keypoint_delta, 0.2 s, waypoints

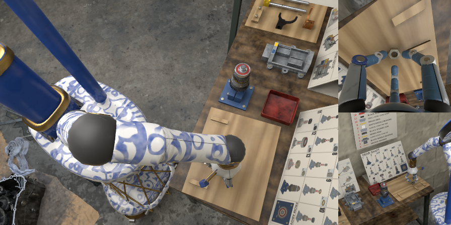R 66 865 161, 0 100 0, -20 0 98, 39, tips 0 -28 147, 24 13 147, -24 14 147. Base. Camera 919, -12 91 40, 99 13 0

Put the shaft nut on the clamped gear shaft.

R499510500503500496501500504t500500501i500500500m500500500
